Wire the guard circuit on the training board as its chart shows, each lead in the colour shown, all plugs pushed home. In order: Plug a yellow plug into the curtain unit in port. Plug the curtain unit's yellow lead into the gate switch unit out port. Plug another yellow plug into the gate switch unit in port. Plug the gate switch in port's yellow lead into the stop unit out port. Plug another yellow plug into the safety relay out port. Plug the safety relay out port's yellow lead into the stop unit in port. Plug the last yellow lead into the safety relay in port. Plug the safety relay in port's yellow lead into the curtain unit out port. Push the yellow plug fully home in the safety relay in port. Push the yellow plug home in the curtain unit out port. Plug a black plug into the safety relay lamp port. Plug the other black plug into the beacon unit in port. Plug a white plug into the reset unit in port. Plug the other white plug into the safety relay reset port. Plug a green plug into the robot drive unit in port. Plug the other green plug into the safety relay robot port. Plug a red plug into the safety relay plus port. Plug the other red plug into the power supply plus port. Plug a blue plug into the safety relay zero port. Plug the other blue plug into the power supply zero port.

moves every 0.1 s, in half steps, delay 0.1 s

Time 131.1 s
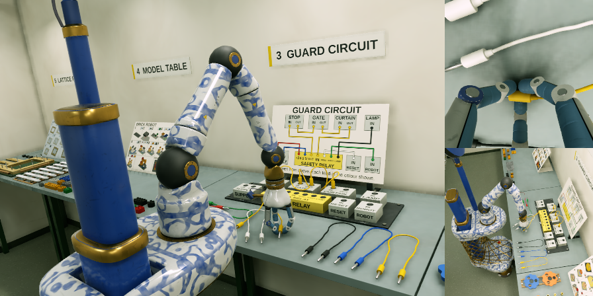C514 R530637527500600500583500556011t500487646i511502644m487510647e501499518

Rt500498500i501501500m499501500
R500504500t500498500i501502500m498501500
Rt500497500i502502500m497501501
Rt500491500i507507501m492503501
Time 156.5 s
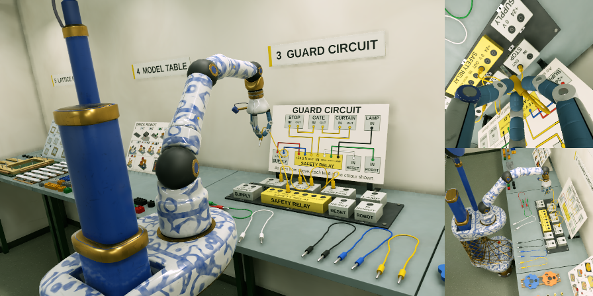C514 R531572614507599513546485588012t500484646i515504647m490502646e483508537

R527530563518496491500
R520560541
R511586523502498500500
R504600510498500502500
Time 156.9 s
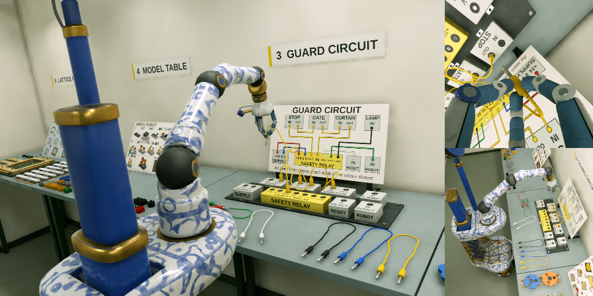C514 R537577628513596525542472587012t500484646i515504647m490502646e487517543

R502600502496500502500
R500590498502500500500
R498574494512500495500e480486501
R496552490521500489500e471460487
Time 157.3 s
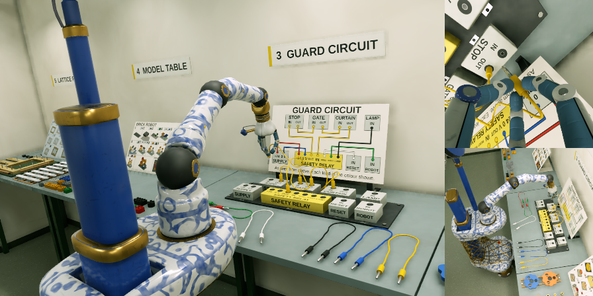C514 R537601630512596525542473587012t500484646i515504647m490502646e487523547

R493536488527500487500
R493528484533500484500
R493524484531500484500
R495512488519500489500
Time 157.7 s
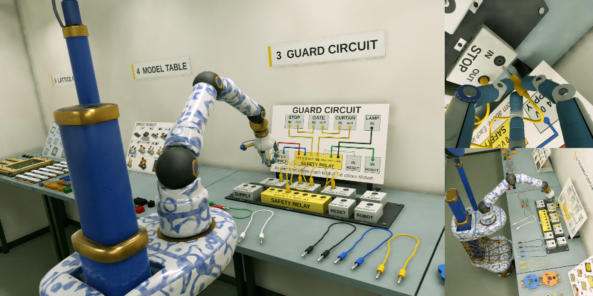C514 R536609628521587545538451578012t500484646i515504647m490502646e485513541

hold
hold
hold
R502510498
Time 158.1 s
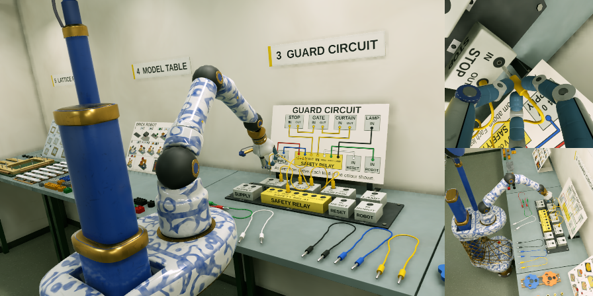C514 R536610627524584549536445575012t500484646i515504647m490502646e485512540

R504520498
R502520500
R500514500
R500510500
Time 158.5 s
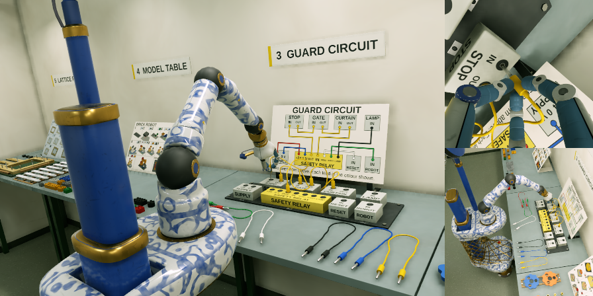C514 R537613627524584549536445576012t500484646i515504647m490502646e487513541

R500508498
R498510496
R496510494
R498508496
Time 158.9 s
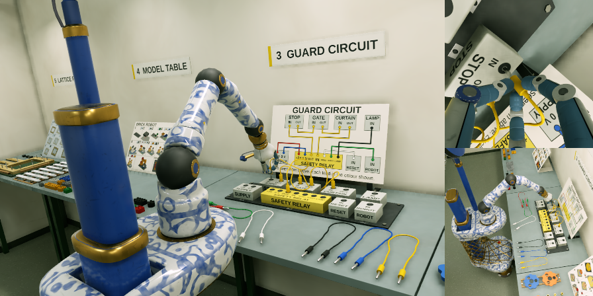C514 R536615627524584549536445576012t500484646i515504647m490502646e487514541

hold
R500500500
hold
Rt500498500i494499498m506499497
Rt500499500i498500499m502500499
R500502500i501500500m499500500
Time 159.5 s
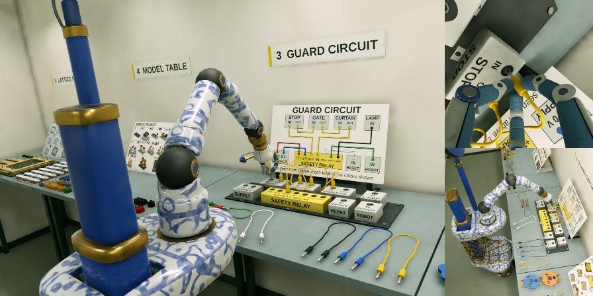C514 R536616626524584549536445576013t500483646i515504647m490502646e488514541

Ri501501500m499501500
Rt500498500i502501500m499501500
Rt500497500i502502500m498502500
Ri502502500m498502500
